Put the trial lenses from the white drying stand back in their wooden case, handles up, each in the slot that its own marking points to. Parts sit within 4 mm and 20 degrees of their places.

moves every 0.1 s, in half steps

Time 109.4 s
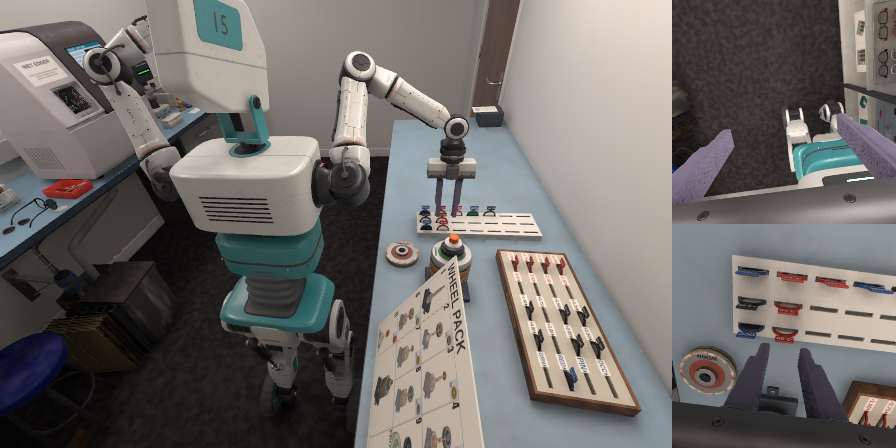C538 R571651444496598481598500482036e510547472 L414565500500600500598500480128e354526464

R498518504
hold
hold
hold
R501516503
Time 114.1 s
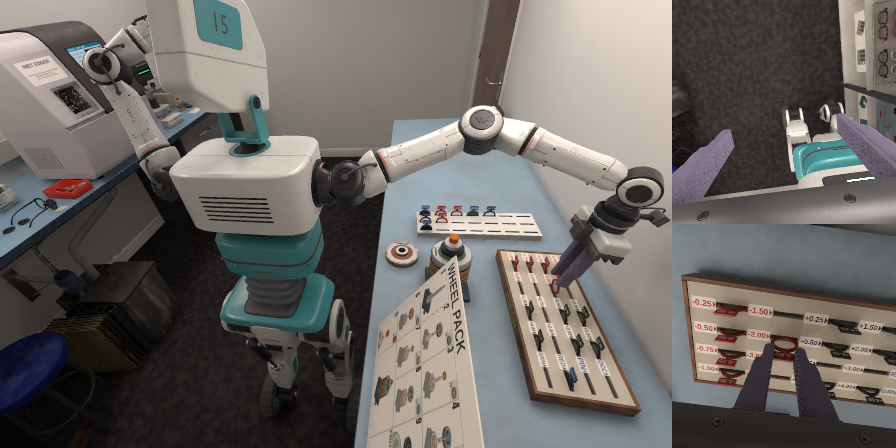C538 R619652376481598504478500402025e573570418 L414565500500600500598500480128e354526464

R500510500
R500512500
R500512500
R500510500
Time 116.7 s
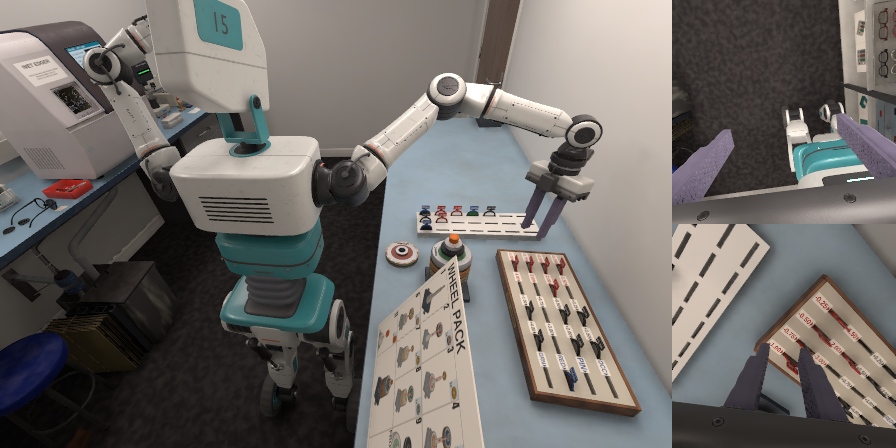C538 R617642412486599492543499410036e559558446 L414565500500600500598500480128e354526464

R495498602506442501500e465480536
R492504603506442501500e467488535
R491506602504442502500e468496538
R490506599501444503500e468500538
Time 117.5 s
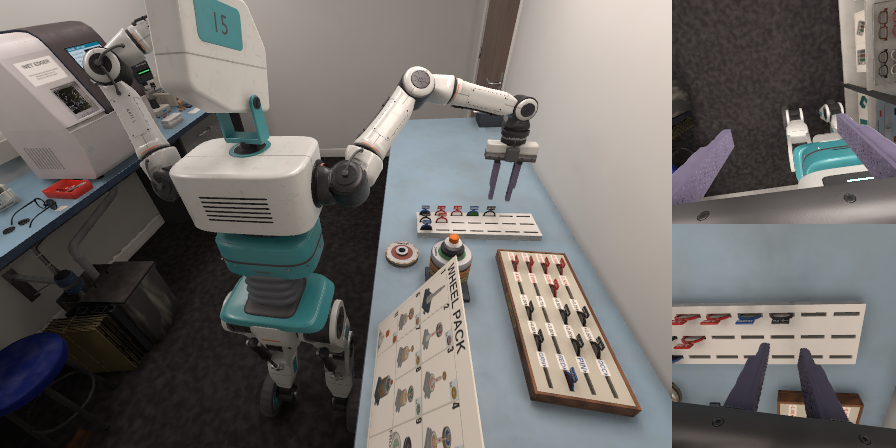C538 R613645453494598484595501470036e545558462 L414565500500600500598500480128e354526464

R496540531496474498500
R498536513498482499500
R500518504
hold
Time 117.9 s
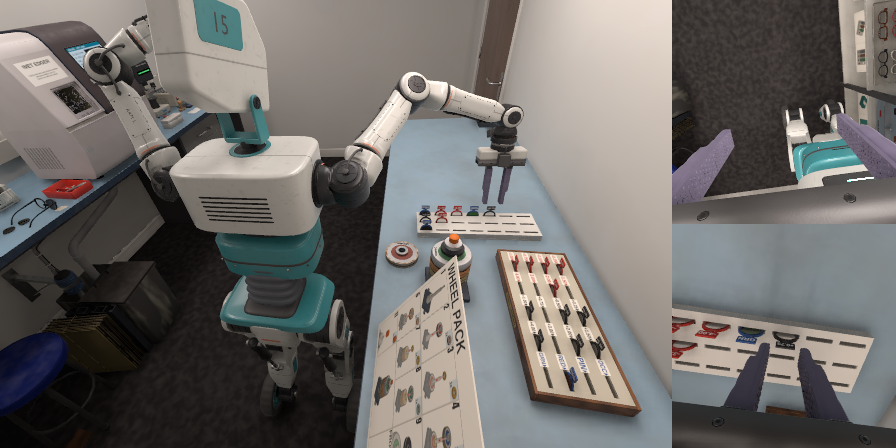C538 R612652458497598481599500483036e543561466 L414565500500600500598500480128e354526464

hold
R501516498
R501534498
R501534498
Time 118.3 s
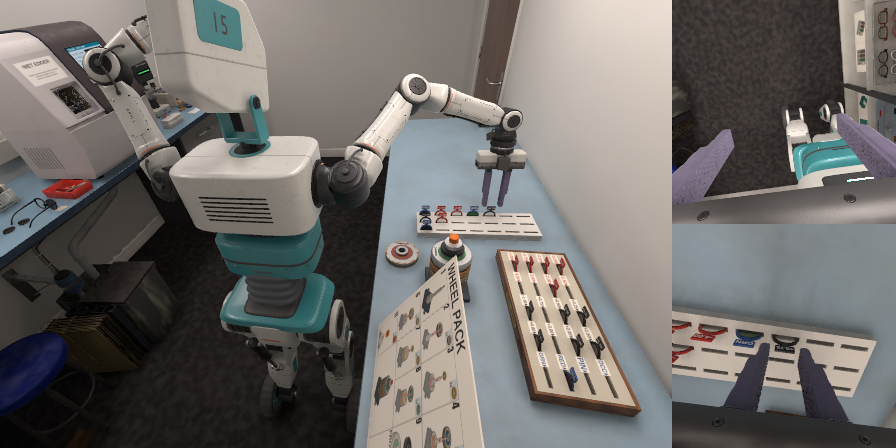C538 R612655458497598481599500483036e544563466 L414565500500600500598500480128e354526464

R500522500500500500464
R500510500
hold
hold
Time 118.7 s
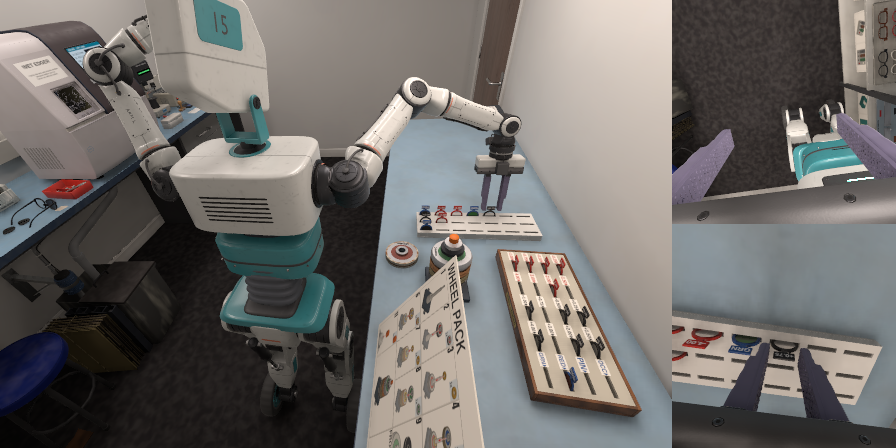C538 R612658458497598481599500483036e545565466 L414565500500600500598500480128e354526464

hold
hold
R500496500
R500476500
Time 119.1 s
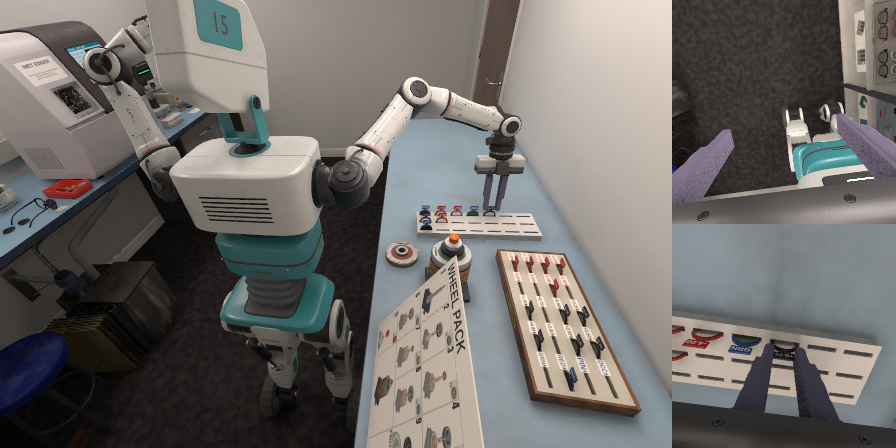C538 R612658458497598481599500483025e545564466 L414565500500600500598500480128e354526465

R500452500
R498430495500506500500e491464487
R500416487500514500500e494460481
R500422460499522502500e500464478
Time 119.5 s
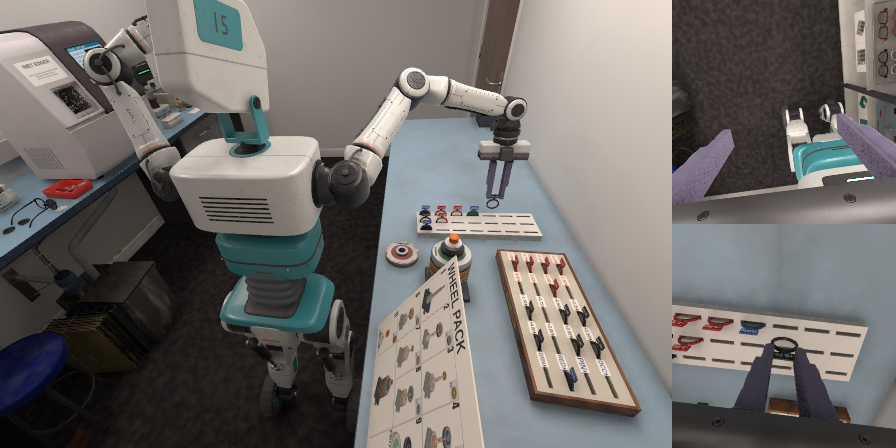C538 R612644456496598482598500478025e543557464 L414565500500600500598500480128e354526464

R497438432498532504500e507470472
R496458411499538502500e513476469
R496470403499540502500e516480468
R494478402497542501500e520484468
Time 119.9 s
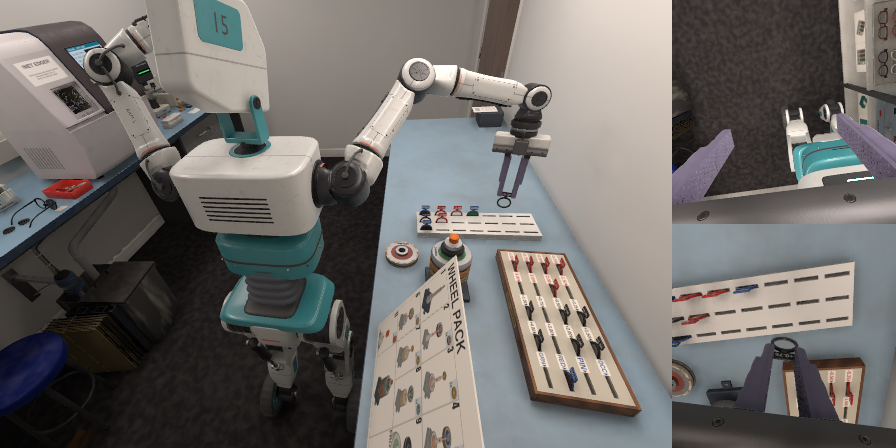C538 R612633438490598484588501452025e545551457 L414565500500600500598500480128e354526465

R496482403498542499500
R495486400499544497500
R495488400499546497500
R495494400499546497500
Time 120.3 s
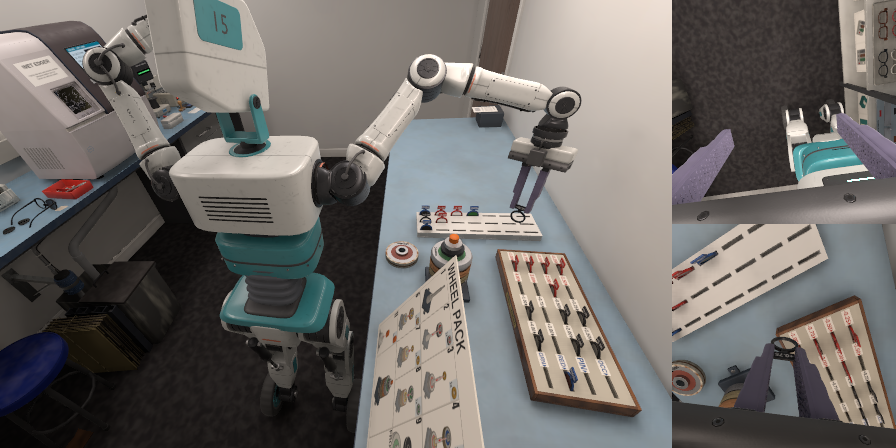C538 R611630416486598488567500425025e550549449 L414565500500600500598500480128e354526465

R495500400497546496500e528500456
R495506400497546496500e531502450
R495508400499546497500
R497512401498546499500
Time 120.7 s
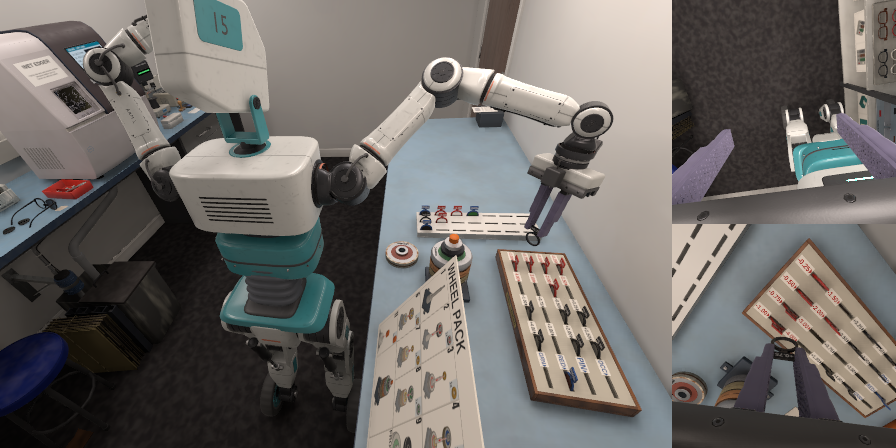C538 R610630394484598492536499407025e558550438 L414565500500600500598500480128e354526465

R494516402498544499500
R492516403500544500500
R491518404502542501500e533522427
R491530409502538501500e529528427
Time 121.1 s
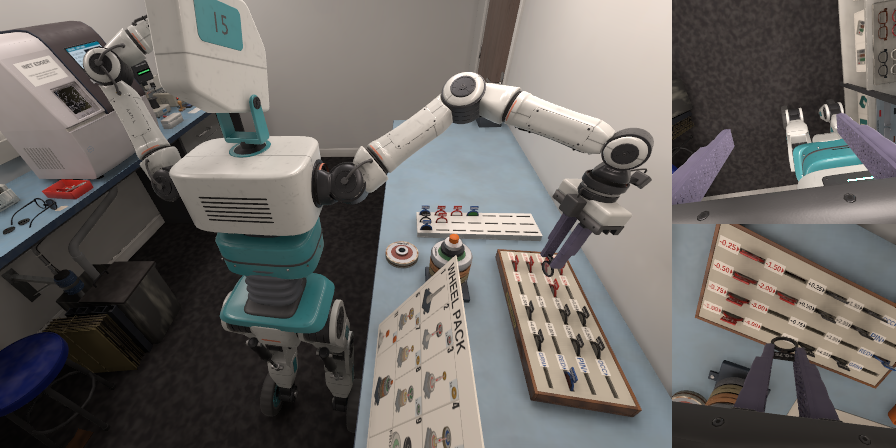C538 R608634372482598499502499400025e566555424 L414565500500600500598500480128e354526465

R492542420500536500500e527536435
R493550446499528502500e520536454
R497554474500520500500
R498550490
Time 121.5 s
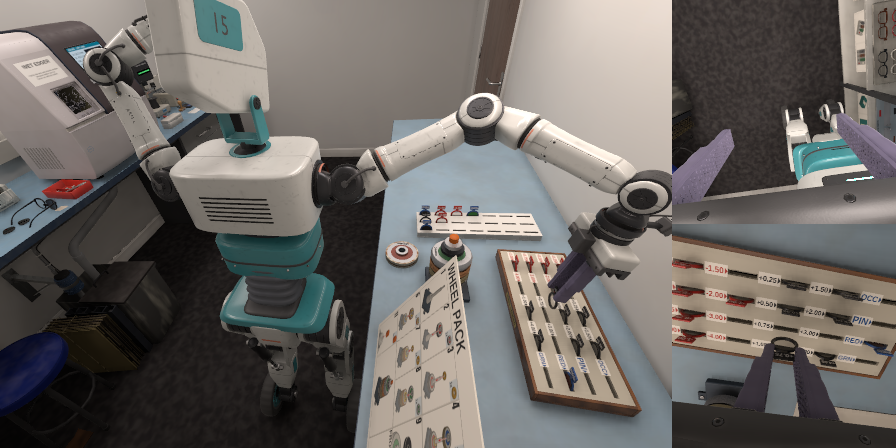C538 R607645360481598504480500402025e571563412 L414565500500600500598500480128e354526464

R499538497500502500500
R500520500500500500500
hold
R500500500
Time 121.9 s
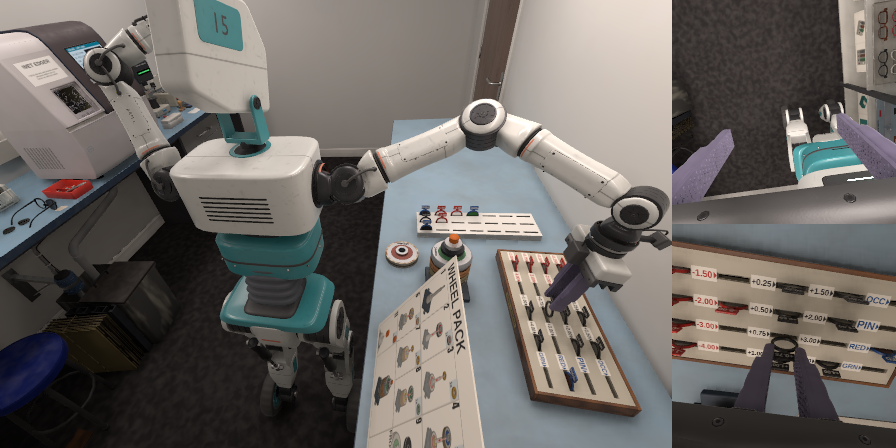C538 R607650359482598504479500402025e572565412 L414565500500600500598500480128e354526464

hold
hold
R501504503
R501508503
R499510502
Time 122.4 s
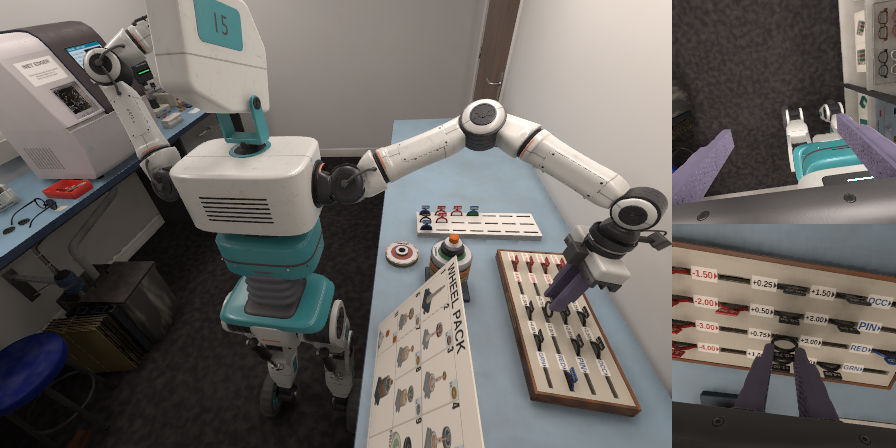C538 R607651359482598504479500402025e572565412 L414565500500600500598500480128e354526464

R500510500
R500510500
R500510500
R500510500
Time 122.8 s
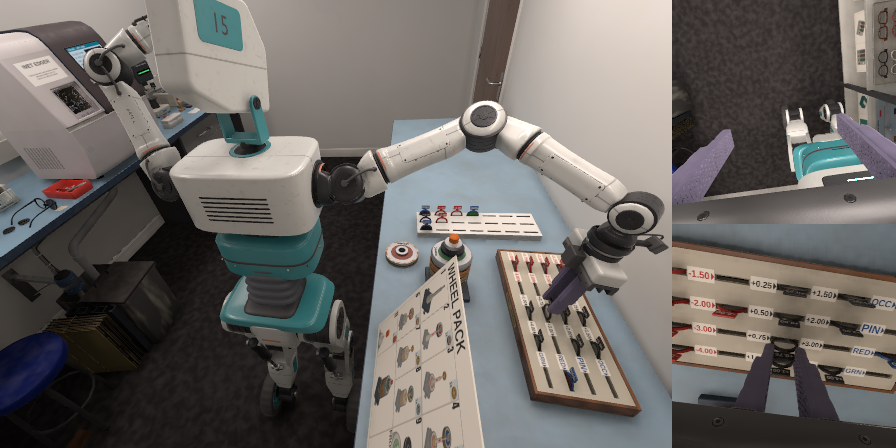C538 R607654359481598504479500402025e572566412 L414565500500600500598500480128e354526464

R500512500
R500512500
R500512500
R500510500
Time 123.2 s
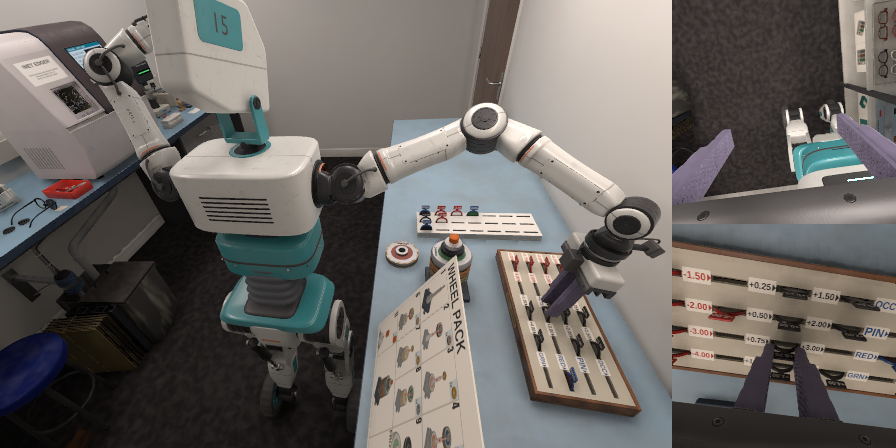C538 R607656360481598504479500402025e572567411 L414565500500600500598500480128e354526464

R500508500
R500506500
hold
hold
R500500500500500500511
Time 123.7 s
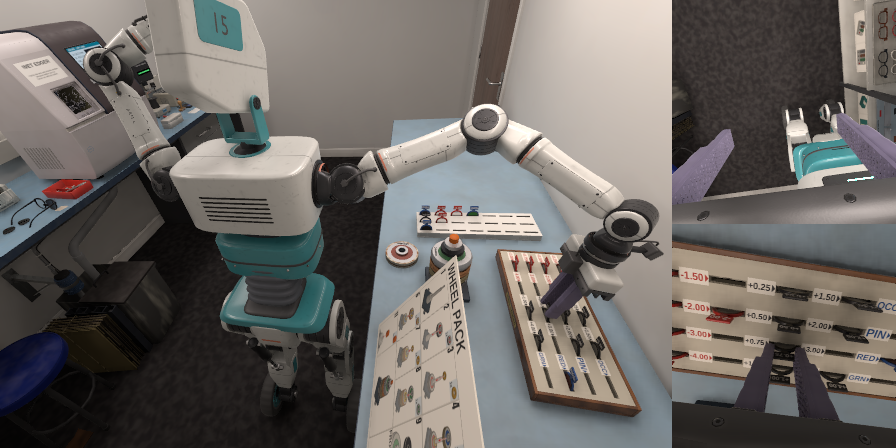C538 R607657359481598504479500402025e572567411 L414565500500600500598500480128e354526464

hold
hold
hold
R500498500
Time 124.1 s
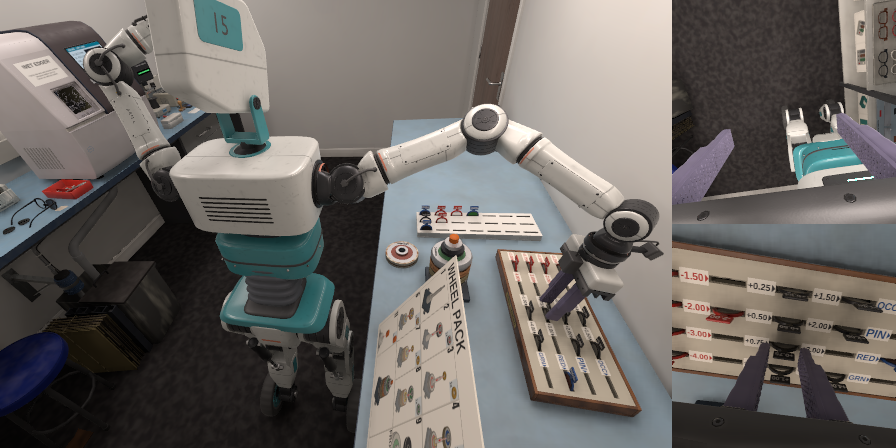C538 R607657359481598504479500402036e572567411 L414565500500600500598500480128e354526464

R500478500
R499454502500498500500
R493442519502486505500
R485444540505472509500
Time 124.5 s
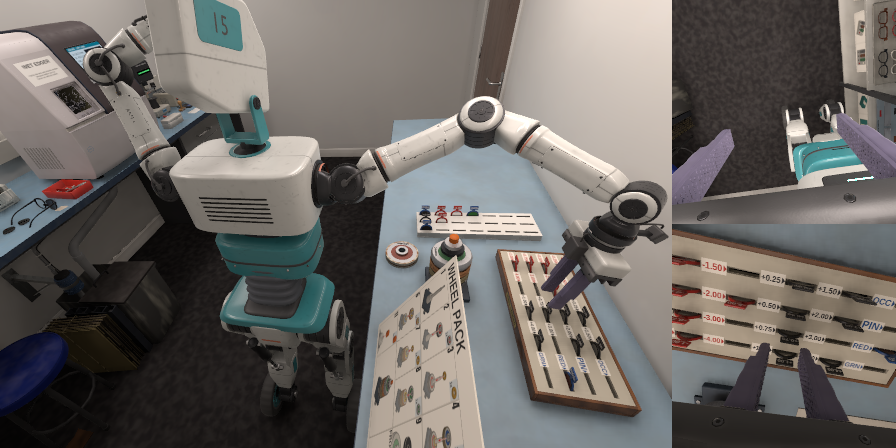C538 R606647362479598503486501401036e571564413 L414565500500600500598500480128e354526464

R478462563504462511500
R471482579503456512500e476462559
R466492588504452515500e471466564
R464496592504450515500e470472567
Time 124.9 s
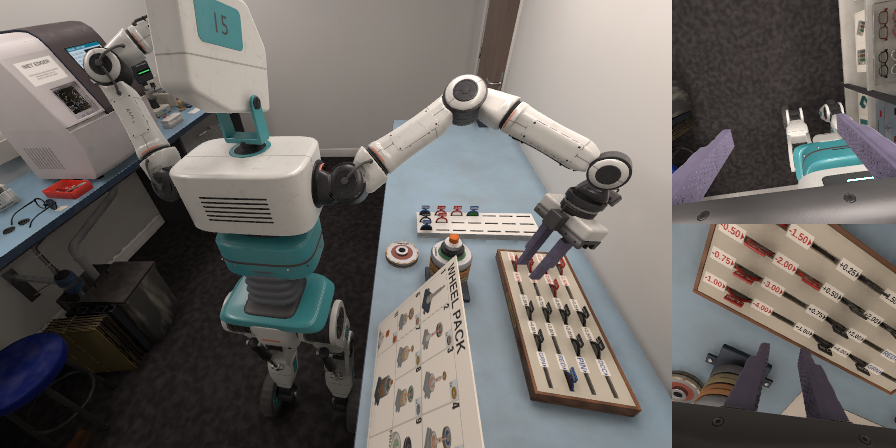C538 R599643380470595497521504402036e566556426 L414565500500600500598500480128e354526464

R464498592504450515500e463474571
R460498592505450513500e458476569
R457496588504450511500e450474567
R454496586502450510500e444474566
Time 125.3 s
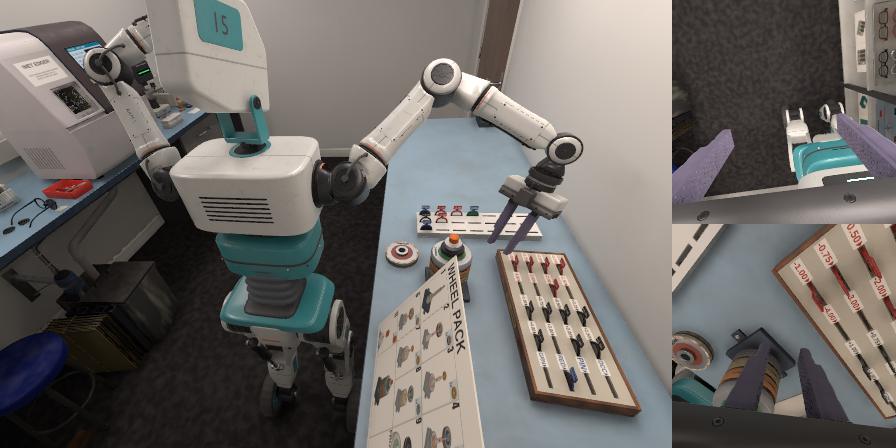C538 R590643400465592486556509418036e556550442 L414565500500600500598500480128e354526464

R451500583503452508500
R446504580504454506500
R442506579503458504500
R441504576500460500500e416476550
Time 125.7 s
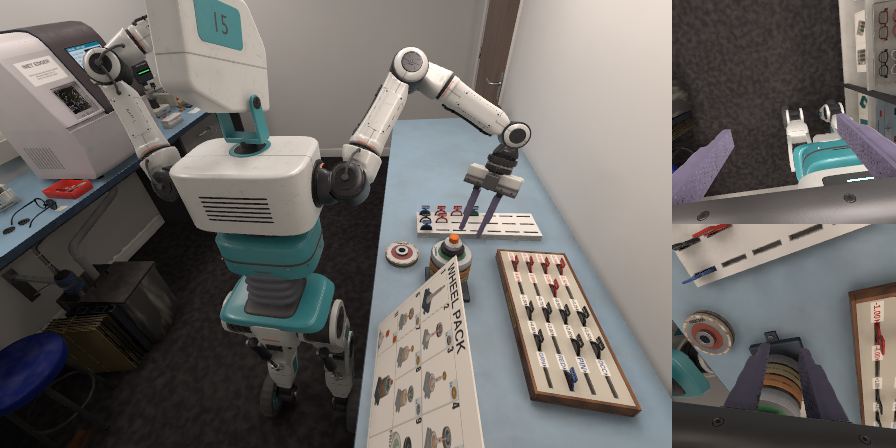C538 R577644418469592475581512442036e540545456 L414565500500600500598500480128e354526464

R443502577499462497500e408478544
R445500578500464496500e400484541
R445500578499468493500e396490536
R446500578497470492500e397496530
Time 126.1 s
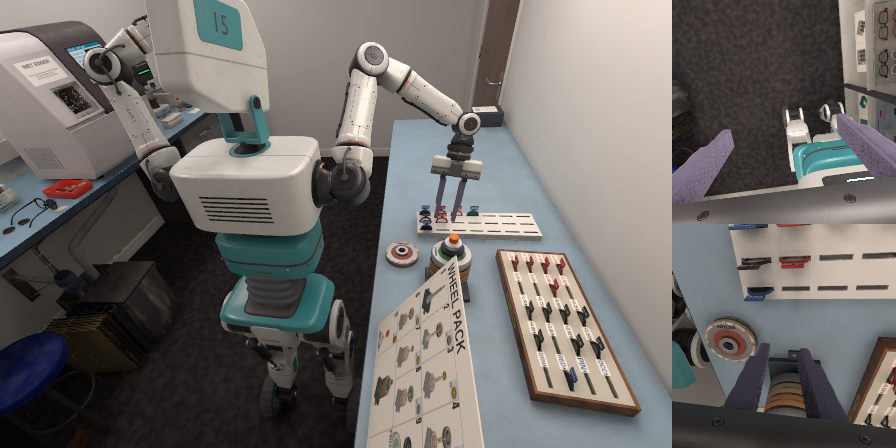C538 R565644435482592466594506467036e517541466 L414565500500600500598500480128e354526464

R455510569499474493500
R466524557499480493500
R480534537501484494500
R489538519502488496500
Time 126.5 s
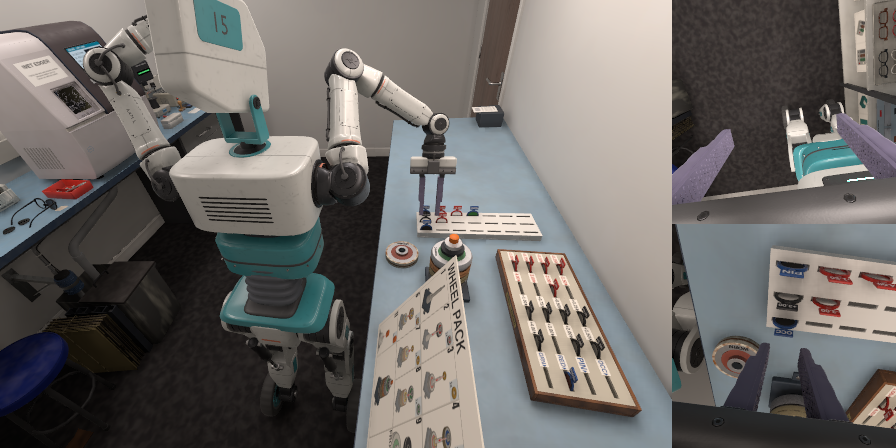C538 R558650446493593463598501482036e501544471 L414565500500600500598500480128e354526464

R496526509501494498500
hold
hold
hold
R500518500
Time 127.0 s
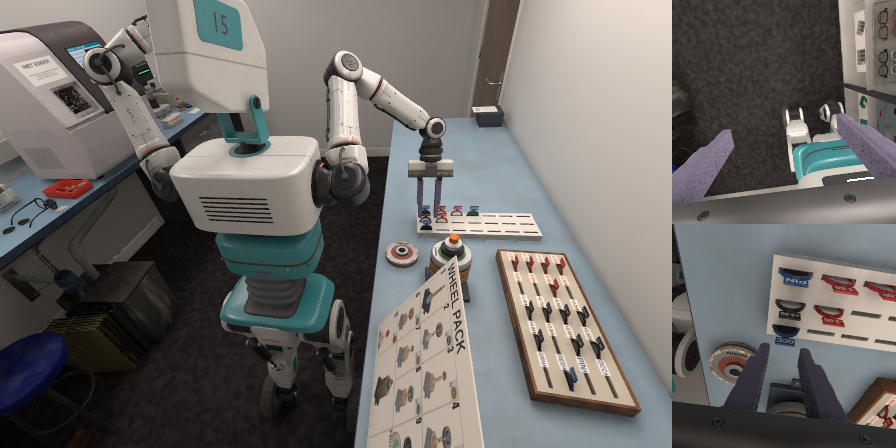C538 R558652446494593463599500483036e501546472 L414565500500600500598500480128e354526464

R499536502e516510508
R499534502
R500522500
R500512500
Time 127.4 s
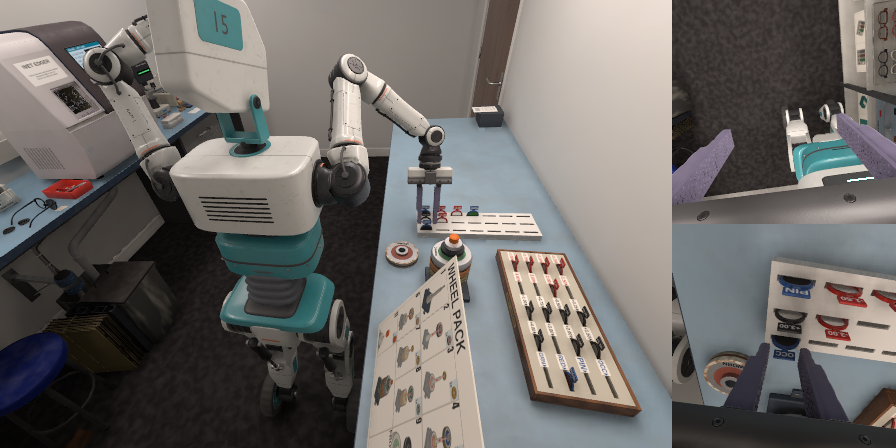C538 R558658446493593463599500483036e504548474 L414565500500600500598500480128e354526464

hold
hold
R500498500501500498464
hold
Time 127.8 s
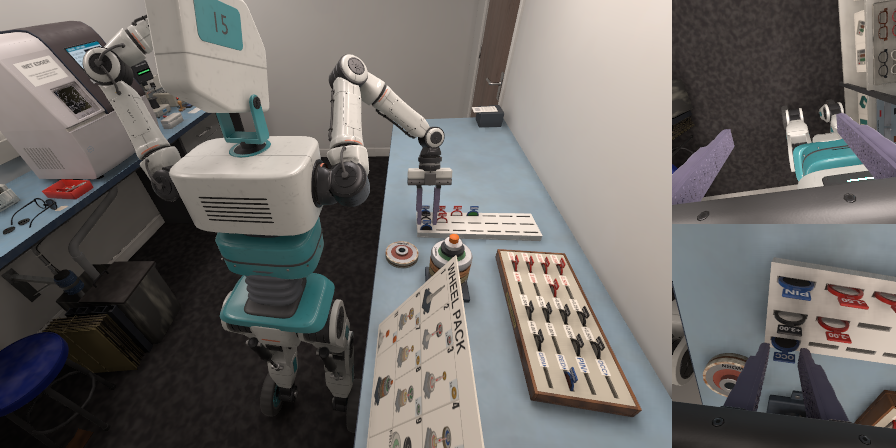C538 R558659447494593463599500483036e504548474 L414565500500600500598500480128e354526464

hold
hold
hold
hold
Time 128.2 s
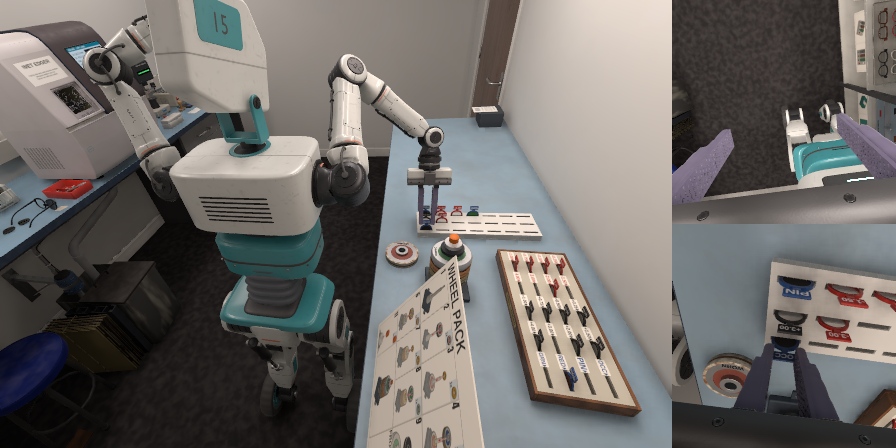C538 R558659447494593463599500483025e503548474 L414565500500600500598500480128e354526465

R502496501
R502474501
R501448498502498501500
R504426495504494502500
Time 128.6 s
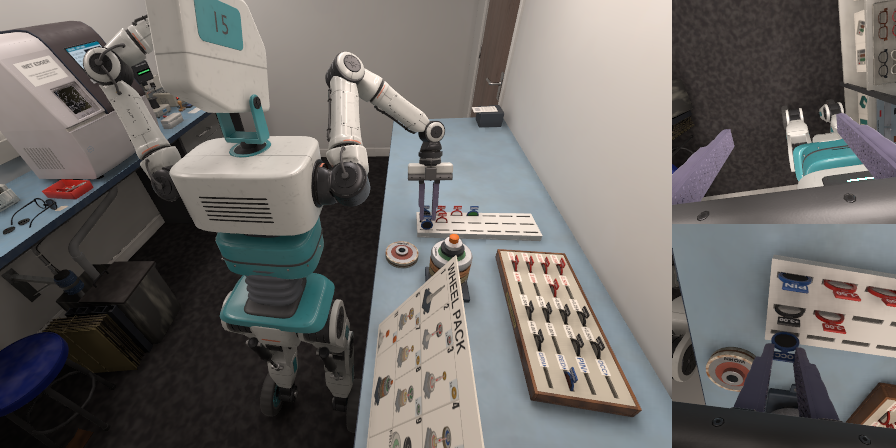C538 R558653447494593464599500484025e501545472 L414565500500600500598500480128e354526465

R513416486505488503500e485450457
R534424466511478505500e514440444
R555440447514472507500e542442436
R565456434514468507500e559448429
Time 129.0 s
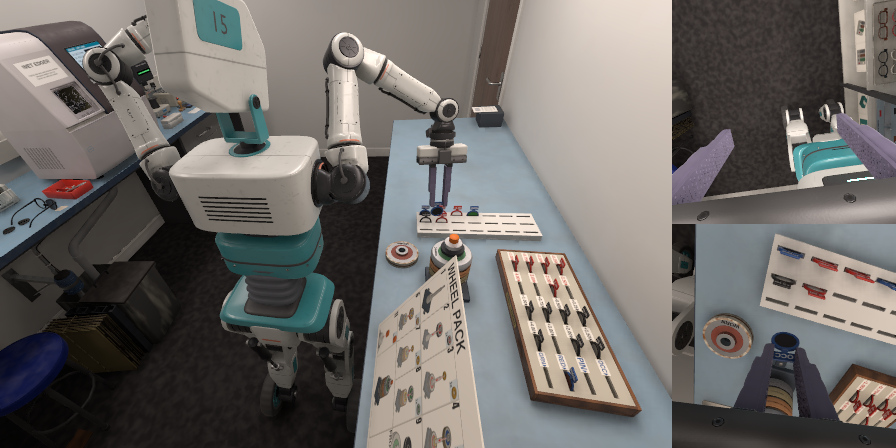C538 R565636440496596472600504499025e503533460 L414565500500600500598500480128e354526465

R567468426513466506500e565456425
R563478420510466507500e567462421
R557482414510466507500e563472421
R553486410508464506500e552488443
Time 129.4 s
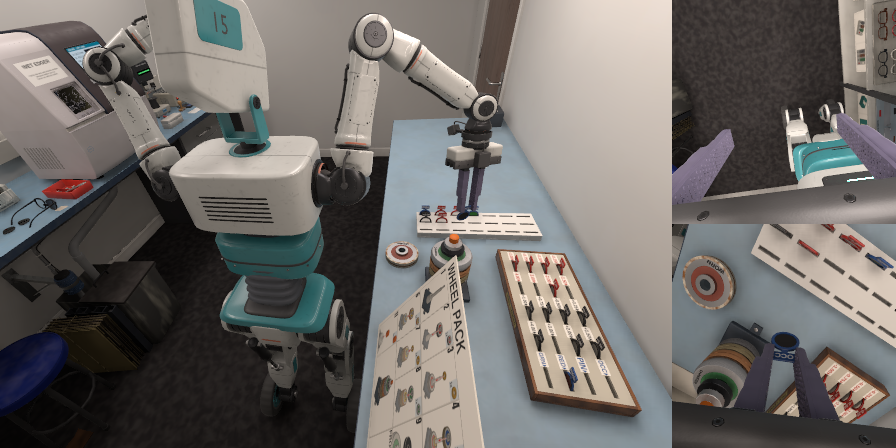C538 R579631422496598480596509526025e519524442 L414565500500600500598500480128e354526465

R548488405505464504500e545500466
R543490403501464503500e542506478
R539492401500462500500e538508481
R536494398499462497500e537510483
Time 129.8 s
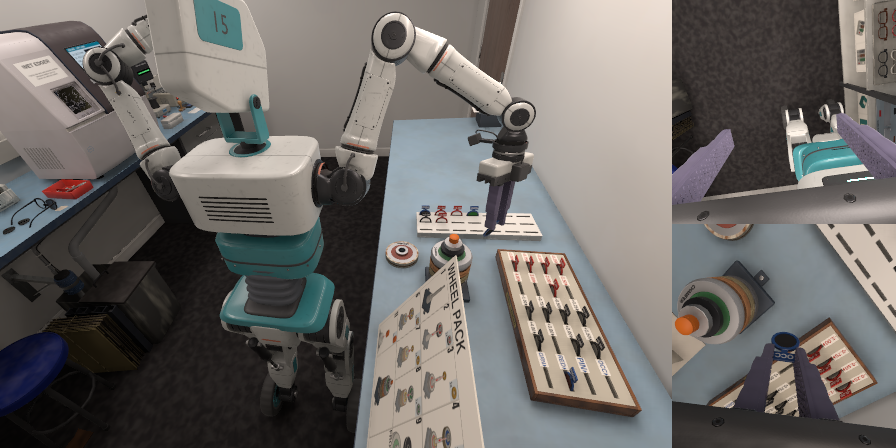C538 R589629401498599483585511552025e529525434 L414565500500600500598500480128e354526465

R534496397497464496500e536512480
R536498398495464493500e536512475
R536500398495466491500e536512471
R537502396496468489500e538512463
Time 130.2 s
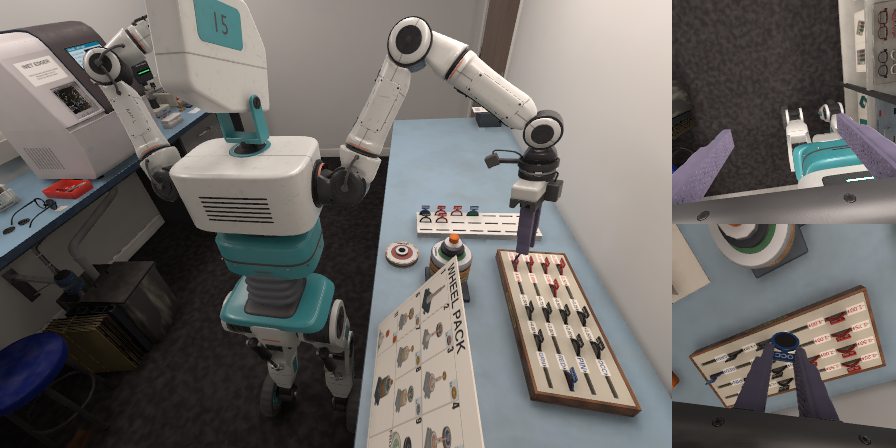C538 R597628378507598482568509573025e537527428 L414565500500600500598500480128e354526465

R539506397494468488500e538512454
R538508398495470487500e535514446
R538508398495472487500e534518439
R538508398497472488500e535524432
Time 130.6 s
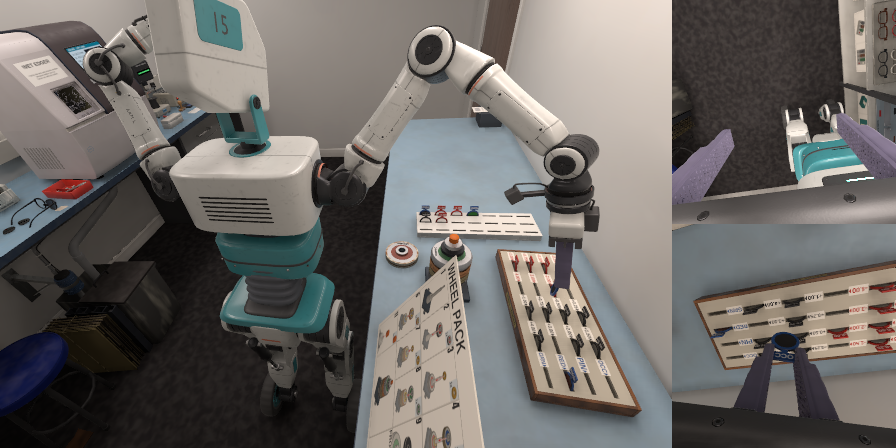C538 R605630355519597483550505586025e546531415 L414565500500600500598500480128e354526465

R535510399499474488500e545536440
R533516400499476488500e562560455
R533522400499478488500e575584461
R533530405499480488500e578608458
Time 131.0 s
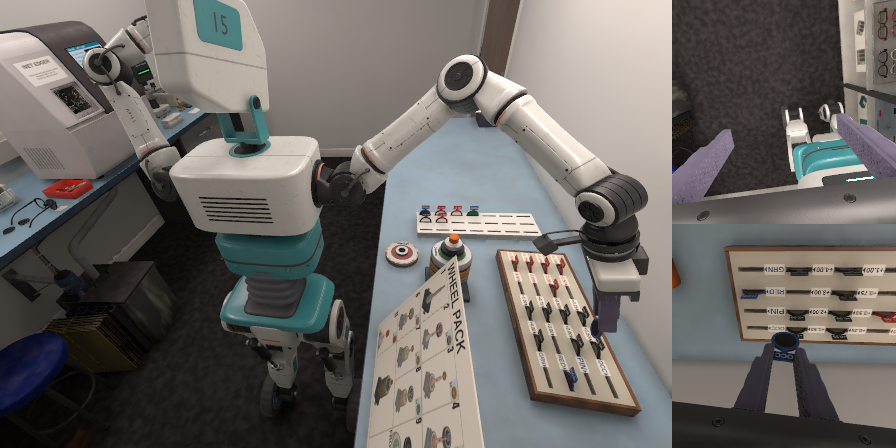C538 R612634332529595488533502594025e560544403 L414565500500600500598500480128e354526465

R528540416500482491500e572626457
R521552443499484493500e552616465
R513558469499488493500e531590477
R506550487498494495500e520562492
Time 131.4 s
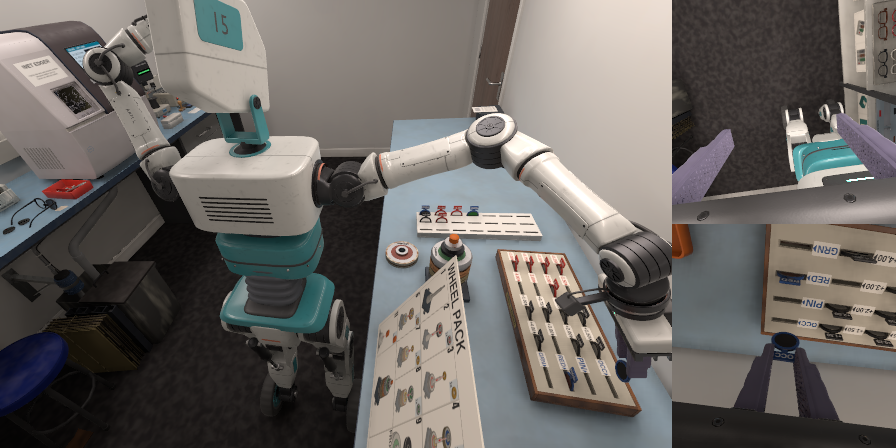C538 R617645319535593492522500598025e571569395 L414565500500600500598500480128e354526465

R502540496e512540499
R498524499e506520501
hold
hold
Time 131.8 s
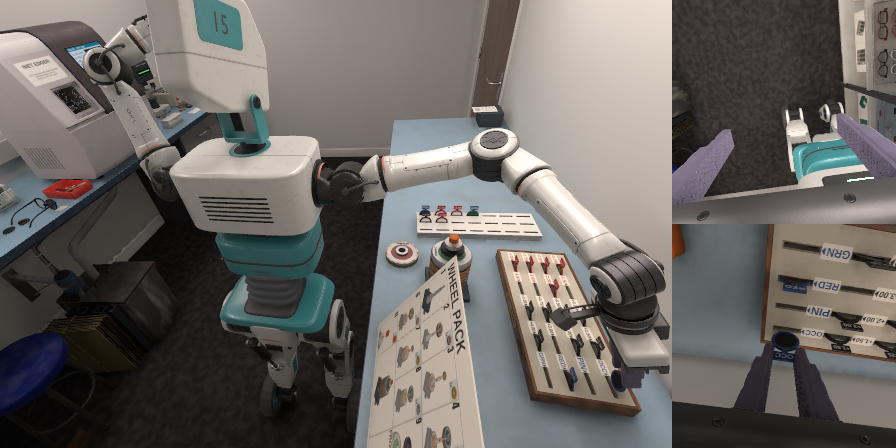C538 R617650318536593492521500598025e573574395 L414565500500600500598500480128e354526464

hold
R500502500
R500506500
R500510500e504514502
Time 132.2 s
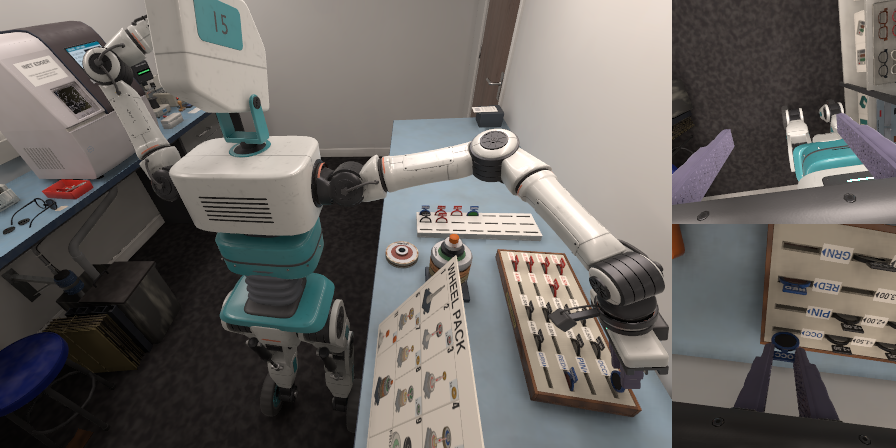C538 R617651318536593492521500598025e573574395 L414565500500600500598500480128e354526464

R500512500
R500512500
R500512500
R500512500
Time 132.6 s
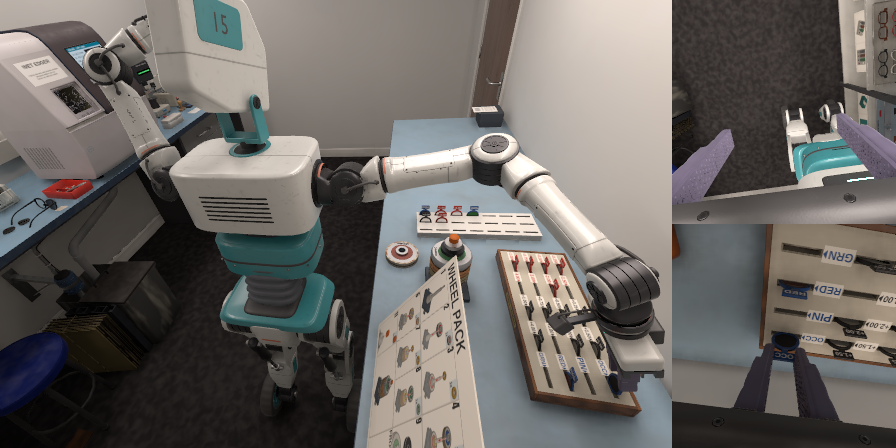C538 R617654318536593492521500598025e574577395 L414565500500600500598500480128e354526465

R500512500
R500510500e503512499
R500510500e503512499
R500510500e503512499
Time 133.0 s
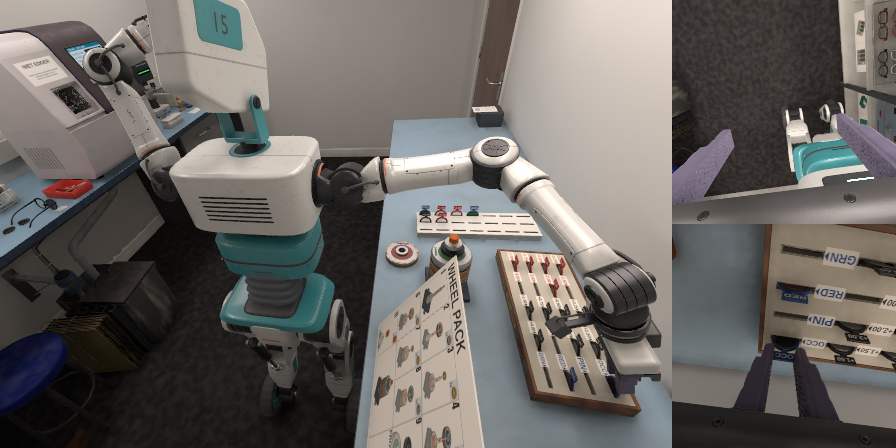C538 R617656318536593492521500598025e574578395 L414565500500600500598500480128e354526464

R499512502e502508501
R500508500e501504498
Re500500500
hold
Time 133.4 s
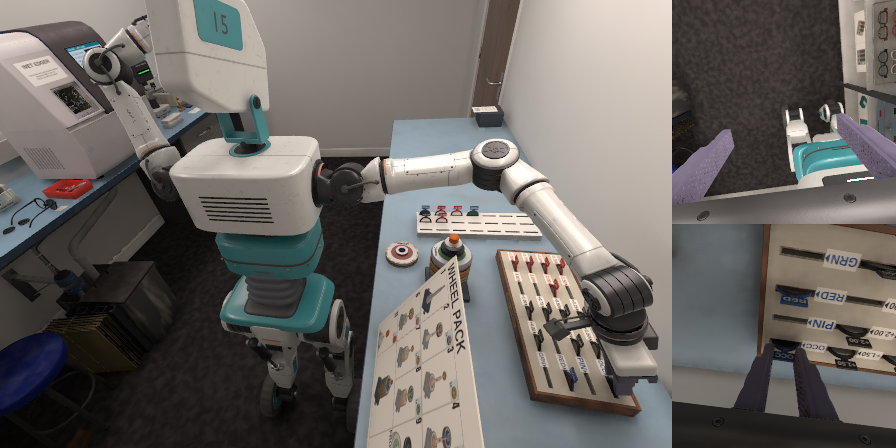C538 R617657318536593492521500598025e574580395 L414565500500600500598500480128e354526465

hold
R500500500501500498511
hold
hold
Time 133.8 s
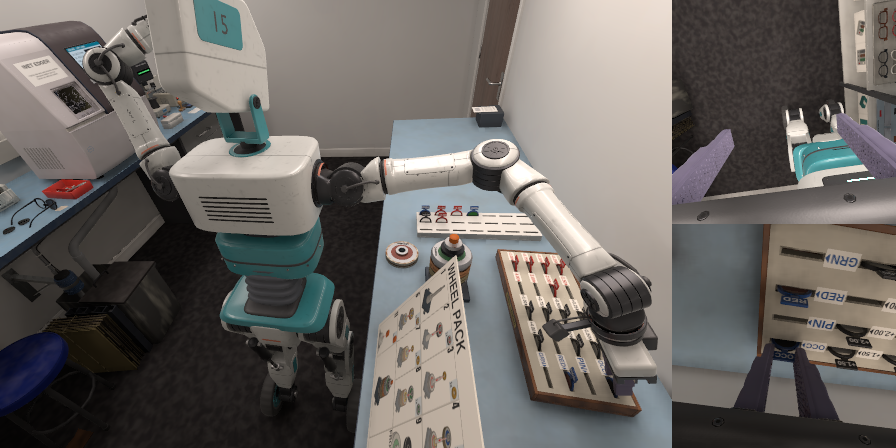C538 R617657318537593492521500598031e574580395 L414565500500600500598500480128e354526465

hold
R500498500
R500478500
R501452503499502502500e503502512
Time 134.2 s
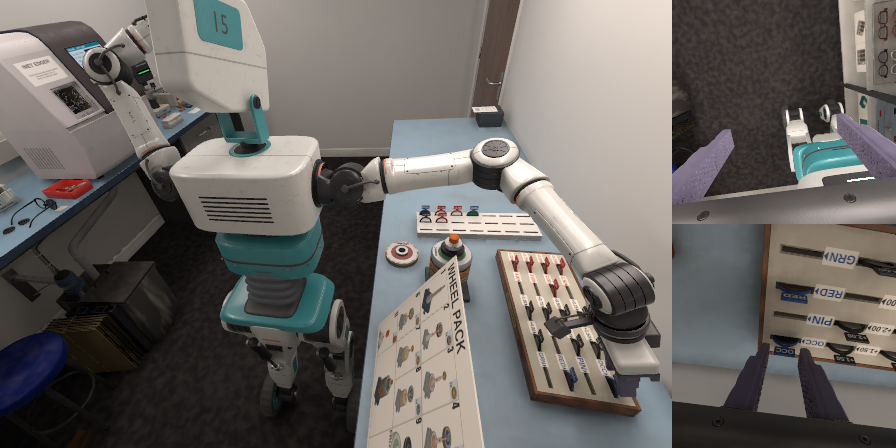C538 R617654318537593492521500598036e574579395 L414565500500600500598500480128e354526465

R498436523501508503500e501478534
R496438549501514503500e495442556
R495450575500518504500e488424581
R493470592499520506500
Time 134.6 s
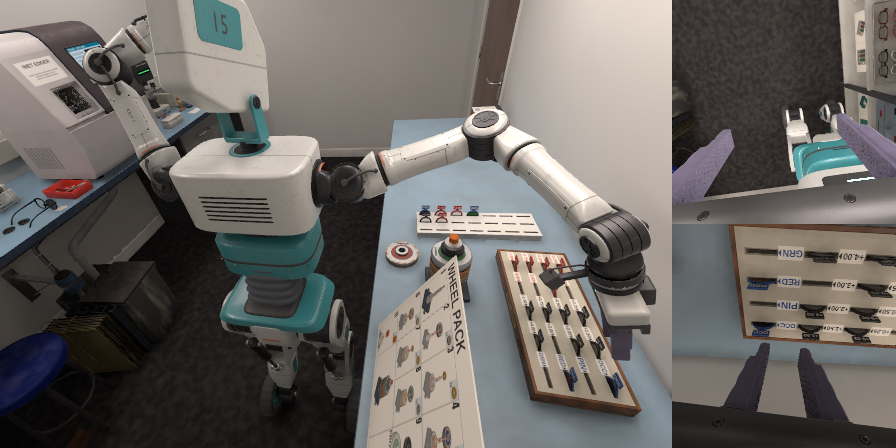C538 R616642331534593488532501595036e573569408 L414565500500600500598500480128e354526464

R494484599499520506500
R492492603502522505500
R492496603504524506500
R493498601503524508500
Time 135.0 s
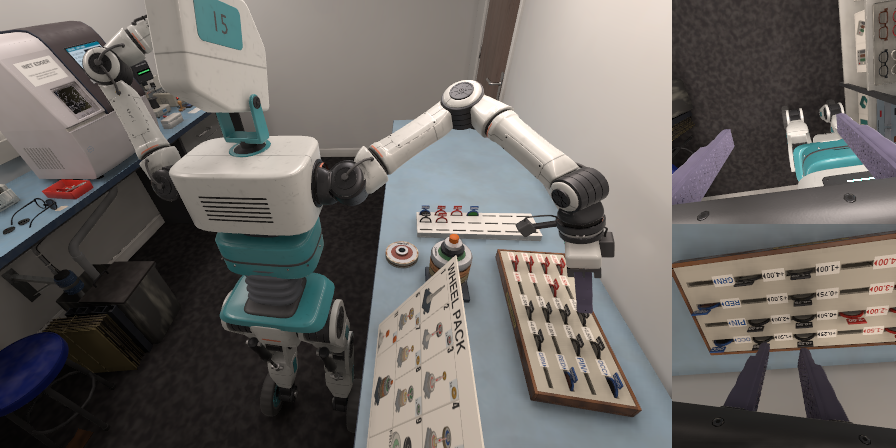C538 R614640354527595483549502587036e567560430 L414565500500600500598500480128e354526464

R493498601503524508500
R494498604503526508500
R492500603503530508500
R492502603505530507500
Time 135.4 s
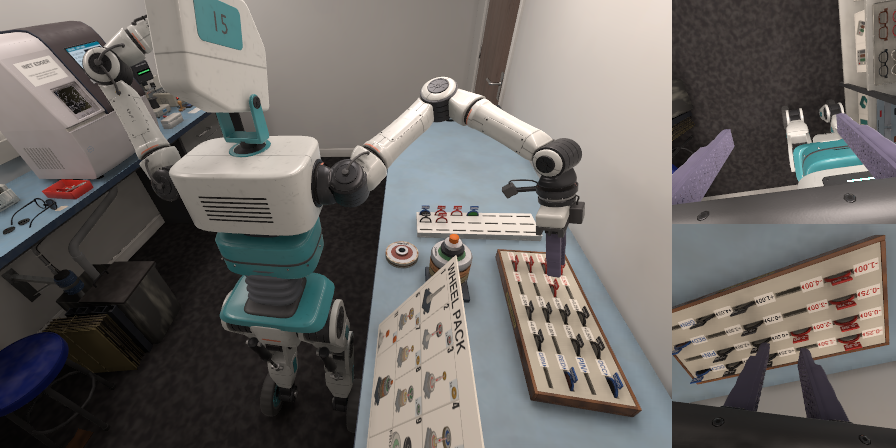C538 R613640376518596479566504575036e559562450 L414565500500600500598500480128e354526464

R491504602505532507500
R491504602505534507500
R490504604508534506500
R487506605508534506500
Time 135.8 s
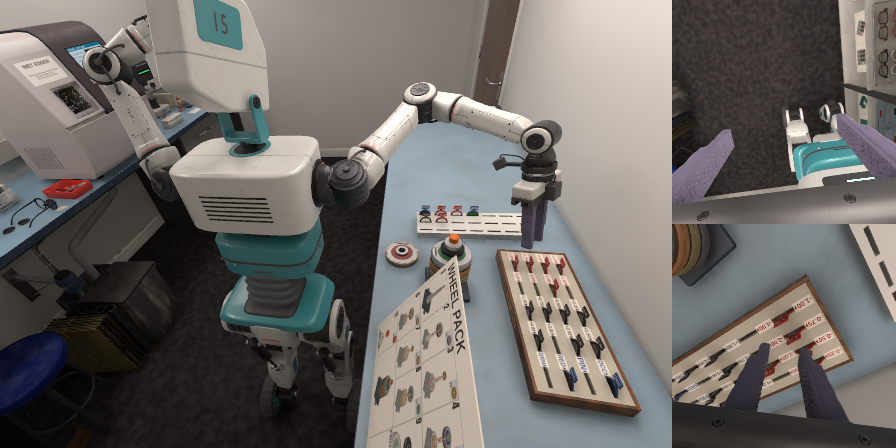C538 R610641399508598479583505556036e550567463 L414565500500600500598500480128e354526464

R485506604511536505500
R485506604512538503500
R483506605512538503500
R483504605510538503500
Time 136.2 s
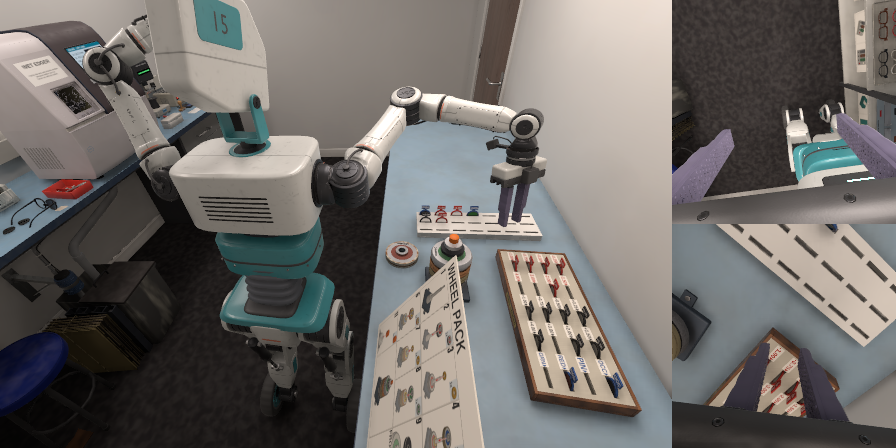C538 R606642423501599485595504531036e543571471 L414565500500600500598500480128e354526464

R483504605511538501500
R483504605513536500500
R483504605513536500500
R482508602512534497500
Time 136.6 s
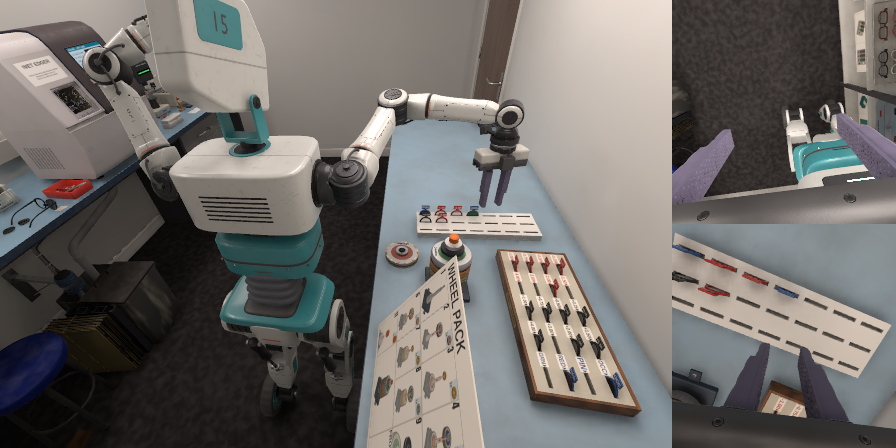C538 R602643446498600494600502503036e534573477 L414565500500600500598500480128e354526464

R484520588510530498500
R486530571508526497500
R491536547506518496500
R496538522505514498500
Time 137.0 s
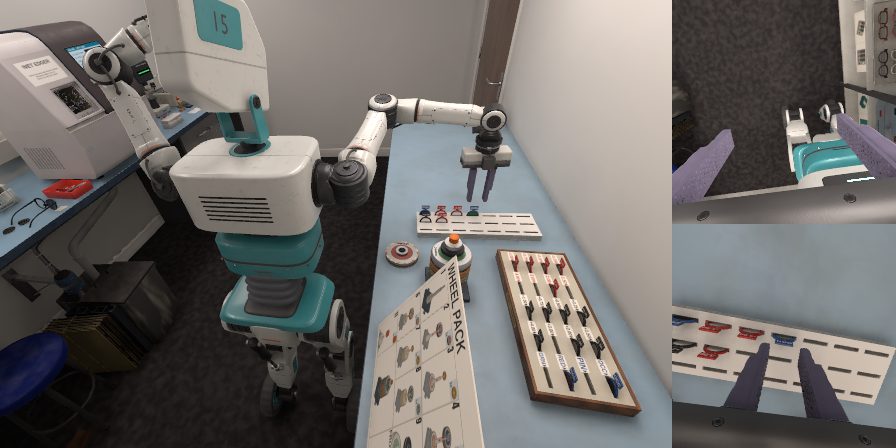C538 R600650460500600499599500486036e527577481 L414565500500600500598500480128e354526464

R500526509
R502510501
R500502500500500500500
hold
hold
